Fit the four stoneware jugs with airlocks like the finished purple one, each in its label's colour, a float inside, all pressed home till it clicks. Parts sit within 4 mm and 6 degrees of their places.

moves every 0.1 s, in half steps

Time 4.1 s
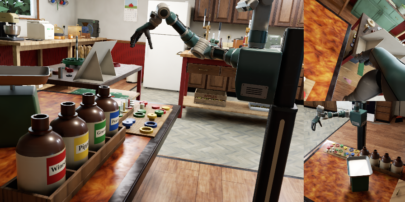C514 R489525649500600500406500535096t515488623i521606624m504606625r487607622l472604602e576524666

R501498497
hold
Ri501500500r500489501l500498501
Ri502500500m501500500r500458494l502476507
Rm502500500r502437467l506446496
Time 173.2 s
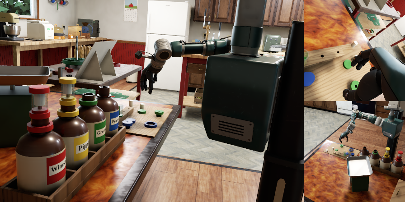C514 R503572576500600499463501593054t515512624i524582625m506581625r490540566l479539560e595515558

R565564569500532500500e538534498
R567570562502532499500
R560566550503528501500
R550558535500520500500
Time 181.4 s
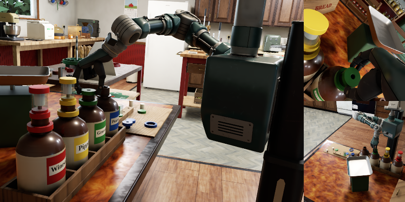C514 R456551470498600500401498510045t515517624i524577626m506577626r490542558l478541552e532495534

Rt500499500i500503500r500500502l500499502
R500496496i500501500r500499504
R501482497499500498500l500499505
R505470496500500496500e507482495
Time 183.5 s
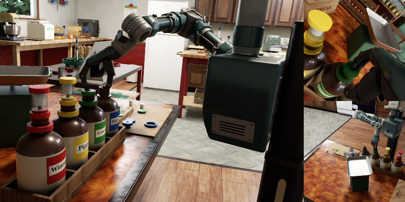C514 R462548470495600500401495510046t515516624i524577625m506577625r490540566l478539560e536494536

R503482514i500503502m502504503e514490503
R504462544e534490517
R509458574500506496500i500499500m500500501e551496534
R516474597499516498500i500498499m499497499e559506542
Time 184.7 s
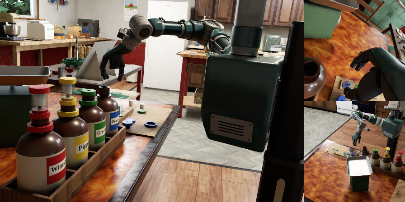C514 R467549526500600499411501545046t515516624i524578626m507577625r490540566l478539560e562501553

R511544601500524500500e533534519
R511550596500524500500e528536517
R512558592503524501500e525532514
R510564588503526501500
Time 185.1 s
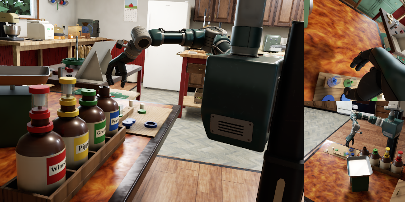C514 R469560546500600499420500560046t515516624i524578626m507578625r490540566l478539560e568508556

R510570582502526499500
R507576574500524500500
R506576562500520500500
R506564543501514502500
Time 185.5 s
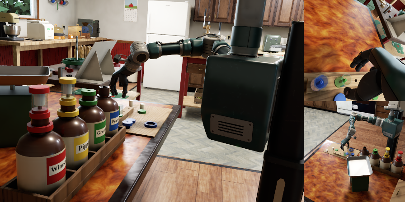C514 R471575561500600499430501572046t515516624i524578626m507578625r490540566l478539560e569515558

R505542524503508501500e499514503
R503520507
hold
hold
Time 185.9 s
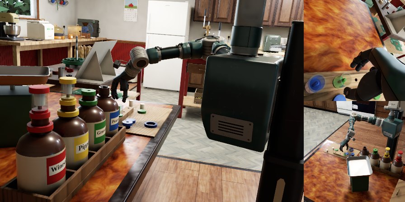C514 R471579563500600500432500573046t515516624i524578626m507578625r490540566l478539560e569517558

R501498497
R501502497t500503500i500497500m500497500
R501516497t500504500i500498500m500498500r500500499l501500499
R501534497t500502500i500498500r500499500
R502544499t500503500i500498500m500498500r500500499
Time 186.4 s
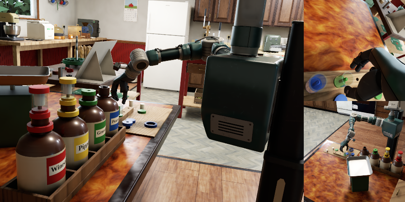C514 R471583563500600500432500573041t515519624i524575626m507575625r490540566l479539559e569518558

R502544499t500499500i500499500m500499500r500500501
R504536499t500499500l500500501
R503526497500500500500t500499500
R501512497
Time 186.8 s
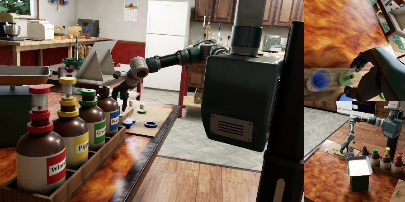C514 R471590563500600500432500573040t515519624i524574626m507574625r490540566l479539560e568521559

hold
hold
Rt500503500i500497500m500497500
Rt500509500i500491500m500492500
Rt500503500i500497500m500497500
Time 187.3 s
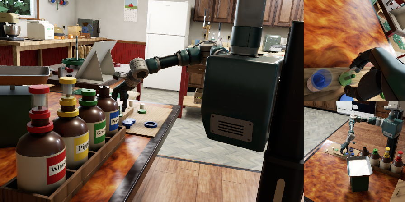C514 R471591563500600500432500573033t515522625i524571626m507571625r490540567l479539560e568522559

Rt500506499i500497499m500498499r500500498l500501498
Rt501509498i499497499m500498499r500500497l501500497
Rt501508498i499496499r500500497l501500497
Rt501508498i499495499m500496499r500500497l501500497
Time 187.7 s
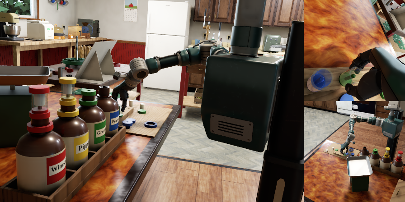C514 R471591563500600500432500573030t515525624i524570625m507570625r490540564l479539557e568522559

Rt500504499m500497499r500500497
Rr500500497l500500498
Ri500496499r500500497l500501498
R501486497m500499500r500501498
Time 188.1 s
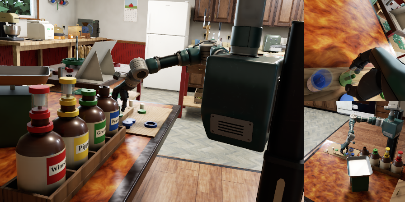C514 R471591563500600500432500573030t515524624i524570625m507569625r490540560l479540554e568522559

R501462497e501480497
R500430494
R498404488500496500500r499501499l500501499
R496392478500492500500
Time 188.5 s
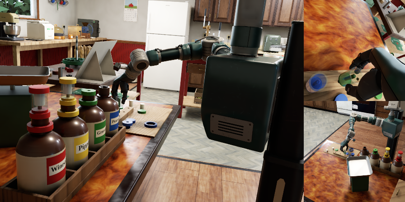C514 R471579563500600500431500573030t515524624i524570625m507569625r490541559l479541553e570516558

R495392465499484498500
R491398450499480498500e501460491
R489404438500478500500e496458489
R487412426500478500500t502506499m499498499e489460487
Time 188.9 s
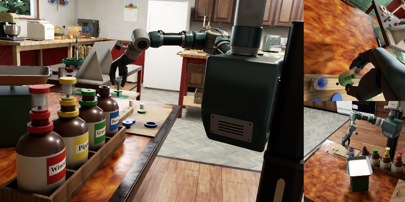C514 R470558554500600499423501564030t515524624i524570625m507569625r490541559l478541553e570509557

R486418418500478500500
R485426411500478500500
R483434406500478500500
R484440401500480500500e466464479
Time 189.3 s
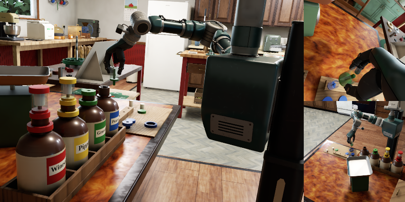C514 R467543536500600500414500551030t516524624i524570625m506569624r490541559l478541553e566502553

R483446399500480500500e465462475
R482450396500478500500
R481456394500478500500
R482462391500478500500t500506499m501499500
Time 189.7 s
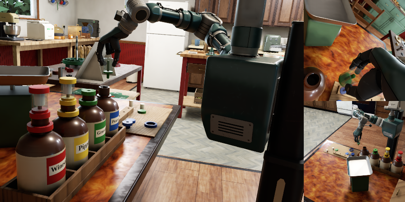C514 R463533516500600500407500538030t516524624i524570625m506569624r490541559l478541553e558494548

R482468391498478501500e453472467
R481474389498478501500e452472463
R481478388500478500500e448474460
R482488385500478500500e446482459
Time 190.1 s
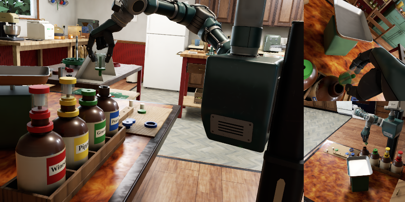C514 R459527494500600500403500523030t515524624i524570625m507569625r490541559l478541553e548488540

R481496388498480501500e445486457
R484506401498482501500
R489512421500488500500
R493514447500494500500
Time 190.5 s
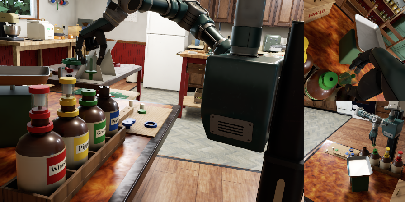C514 R456528474500600500401500511030t515524624i524570625m507569625r490541559l478541553e538486532

hold
hold
R502498499
hold
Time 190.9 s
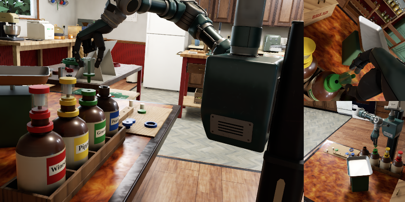C514 R456529471500600500401500510030t515524624i524570625m507569625r490541559l478541553e536486530

R500502496
R502512493
R502522493503498501500
R502524493
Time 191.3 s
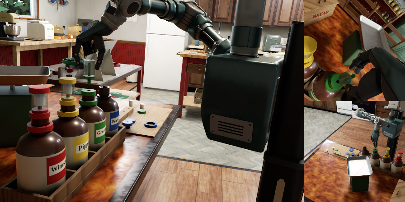C514 R456531471500600500400500510030t515524624i524570625m507569625r490541559l478541553e536487531

R502524495
R502522495
R501522497
R501522497e498504501
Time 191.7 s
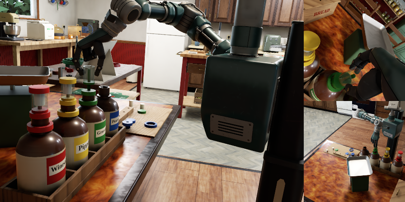C514 R456536470500600501400500509030t515524624i524570625m507569625r490541559l478541553e535489531

R501522497
R500518496
R500516496t500504500i499497500
Rt500501500i500499500m500499500
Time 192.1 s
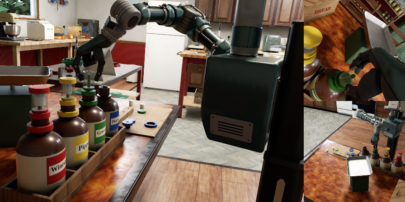C514 R456540470500600501400500509030t515524624i524570625m507569625r490541559l478541553e534489531

Rt500499500i500501500m500501500
R501500497m500502500
Rt500498500i500502500m500502500
Rt500497500i500503500m500503500
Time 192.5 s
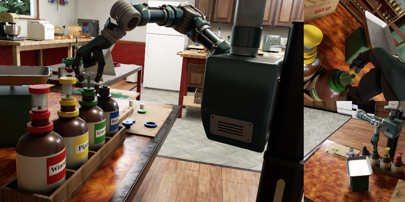C514 R456541470500600501400500509034t515522624i524571625m507571625r490541559l478541553e534490531

hold
Rm500503500r500500502l500499502
Rt500499500i500501500r500498503l500500503
Rr500498504l500498505
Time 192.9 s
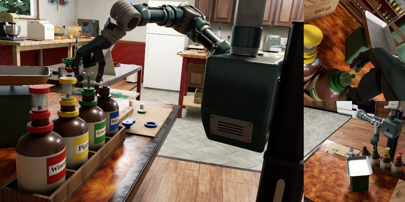C514 R456541470500600501400500509039t515520624i524574625m507574625r490541560l478541555e534490531

R501496497t500499500
R501476497r500500502l501499503
R501456497498500501500t500503500i500497500m499498500r500501503l501500502
R501452497t500505500i500495500m499495500r500501503
